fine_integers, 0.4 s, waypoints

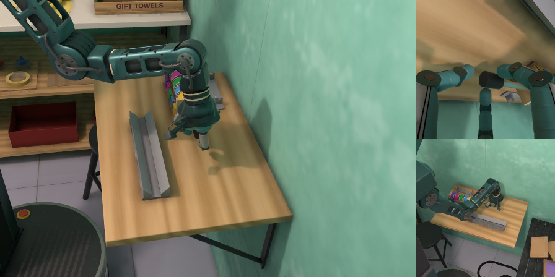R 560 -32 896, 5 41 -91, -31 87 38, 37, tips 0 -27 152, 23 14 152, -23 13 152. Base. Camera 550 -903 1610, 3 77 -64, 100 3 8
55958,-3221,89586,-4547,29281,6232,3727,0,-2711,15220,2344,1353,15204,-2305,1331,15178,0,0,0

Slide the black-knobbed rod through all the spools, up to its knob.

55989,-3229,89268,-4517,29262,6161,3300,0,-2522,15230,2126,1219,15211,-2188,1298,15184,17,0,3
